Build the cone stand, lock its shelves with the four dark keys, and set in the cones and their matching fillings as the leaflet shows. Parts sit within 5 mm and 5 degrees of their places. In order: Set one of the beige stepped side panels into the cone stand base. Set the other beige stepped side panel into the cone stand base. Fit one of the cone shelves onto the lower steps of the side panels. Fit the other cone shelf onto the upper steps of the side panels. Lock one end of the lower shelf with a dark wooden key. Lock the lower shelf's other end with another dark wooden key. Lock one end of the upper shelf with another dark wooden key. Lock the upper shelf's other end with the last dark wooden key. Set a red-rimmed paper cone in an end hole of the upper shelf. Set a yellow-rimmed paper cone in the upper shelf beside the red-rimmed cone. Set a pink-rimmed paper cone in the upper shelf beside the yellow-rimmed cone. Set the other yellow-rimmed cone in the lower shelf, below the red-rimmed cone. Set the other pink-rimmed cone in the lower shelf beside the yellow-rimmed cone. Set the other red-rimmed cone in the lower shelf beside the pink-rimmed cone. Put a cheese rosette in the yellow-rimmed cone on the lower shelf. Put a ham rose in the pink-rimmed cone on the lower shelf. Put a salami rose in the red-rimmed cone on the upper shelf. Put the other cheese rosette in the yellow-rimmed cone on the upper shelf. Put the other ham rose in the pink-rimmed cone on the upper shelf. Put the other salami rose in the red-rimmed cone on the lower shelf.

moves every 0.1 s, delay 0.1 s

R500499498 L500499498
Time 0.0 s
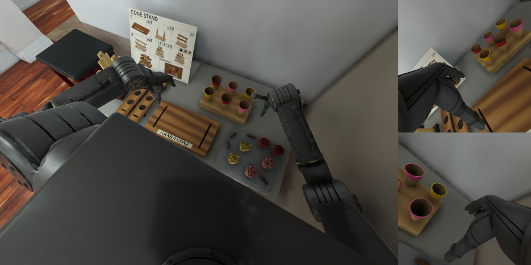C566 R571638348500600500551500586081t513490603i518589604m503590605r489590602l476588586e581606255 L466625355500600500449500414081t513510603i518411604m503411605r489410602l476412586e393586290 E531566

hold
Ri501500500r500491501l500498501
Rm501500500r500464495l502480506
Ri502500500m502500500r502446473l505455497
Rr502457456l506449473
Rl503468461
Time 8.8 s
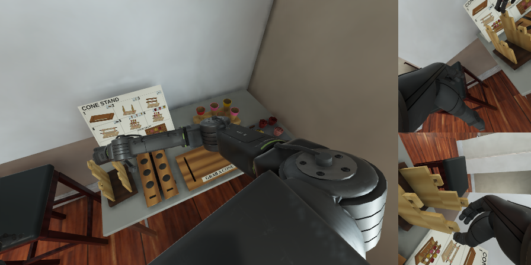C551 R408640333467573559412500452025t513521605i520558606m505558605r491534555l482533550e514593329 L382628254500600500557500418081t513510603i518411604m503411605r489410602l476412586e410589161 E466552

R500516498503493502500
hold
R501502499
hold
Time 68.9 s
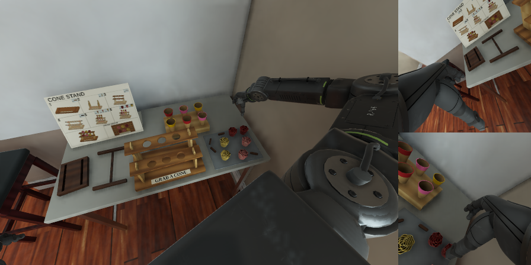C551 R548630398500600501472499596062t512491604i515587605m504545586r492534555l482532550e598554322 L382628254500600500557500418081t513510603i518411604m503411605r489410602l476412586e409589161 E466552

Rm501491478
hold
Rm500499497
R499500500t500502501i499498501
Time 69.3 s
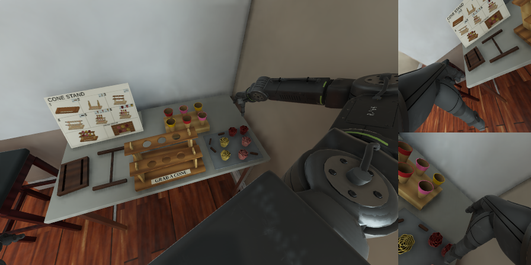C551 R548630398500600501472499596059t512489603i513585605m505537564r492534555l482532550e598554322 L382628254500600500557500418081t513510603i518411604m503411605r489410602l476412586e409589161 E466552

R494508504t500508501i499492500
R487519510t500511501i500489500
R482533514t500512501i500490500
R480543516i500490500
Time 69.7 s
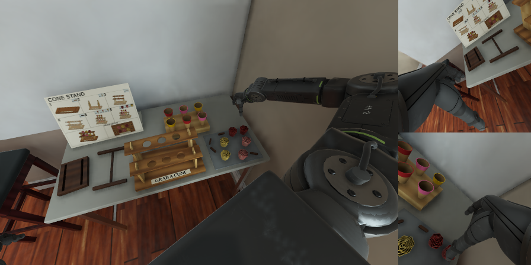C551 R544635401500600500472500596042t512500606i512574605m505536563r492534555l482532550e592555327 L382628254500600500557500418081t513510603i518411604m503411605r489410602l476412586e409589161 E466552

R483552513t500507499i500489500
R487557509500500500500t500509500i500490500
R492560505t500510500i500488500
R495560503t500509500i500494500
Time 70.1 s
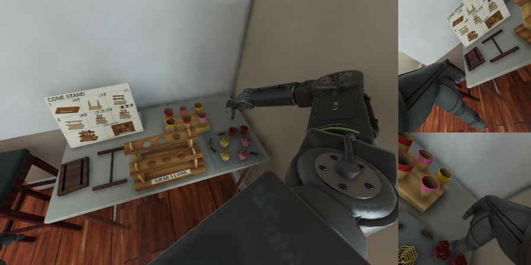C552 R540652404500600500472500596029t512509605i512563606m505536563r492534555l482532550e581563335 L382628254500600500557500418081t513510603i518411604m503411605r489410602l476412586e410589160 E466552

R498558501t500509500i500494500
R499555500t500510500
R500548500t500501499i500494499
R500540499t501507498i502490497m500500498r499500498l500501499
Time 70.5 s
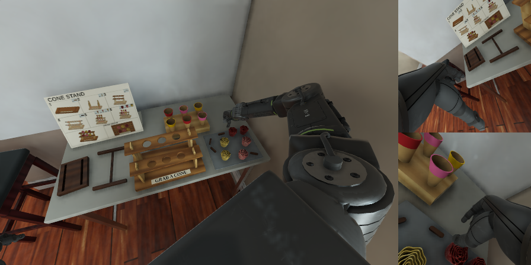C551 R539672405500600500472500596014t513520605i513556606m505536563r492534555l482532550e570576337 L382628254500600500557500418081t513510603i518411604m503411605r489410602l476412586e410589160 E466552

R500526499t500504500i500499500m500501500r499500500l500501500
Rt500507499i500497499m500500499
Rt501511497i501492497m500500498r500500498l500500499
R500500499t500499500i500503500m500500501r500500501l500500501
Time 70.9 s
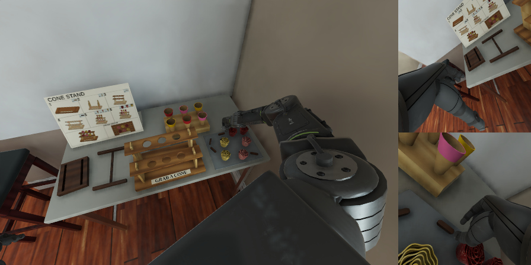C551 R539680405500600500472500596003t513527603i514548604m505536561r491534555l482533549e565582336 L382628254500600500557500418081t513510603i518411604m503411605r489410602l476412586e410589160 E466552

Ri499507502r500500501
Rt499494502
hold
hold
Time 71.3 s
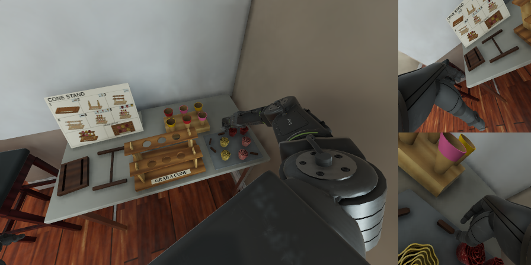C551 R539680405500600500472500596010t512523604i513555606m505537563r491534556l482533550e565582336 L382628254500600500557500418081t513510603i518411604m503411605r489410602l476412586e410589161 E466552

hold
hold
hold
R501499499
hold
R501498499
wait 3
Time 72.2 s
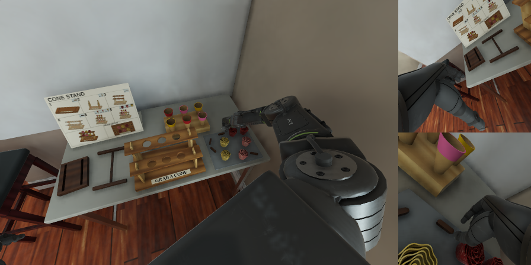C551 R539680406500600500472500596010t512523604i513555606m505537563r491534556l482533550e565582336 L382628254500600500557500418081t513510603i518411604m503411605r489410602l476412586e410589161 E466552

R499512498
R497523497
R498527497499500500500
R498521499t500503500i500497500
Rt500505500i500494500
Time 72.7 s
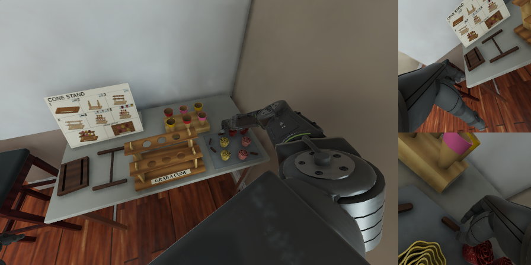C551 R538688405500600499472501596009t512524604i513555606m505537563r491534556l482533550e556588336 L382628254500600500557500418081t513510603i518411604m503411605r489410602l476412586e410589161 E466552

R499503501501500499500t500505500
Rt500505500i501494500
Rt500505500i501494500
Rt500505500i501494500
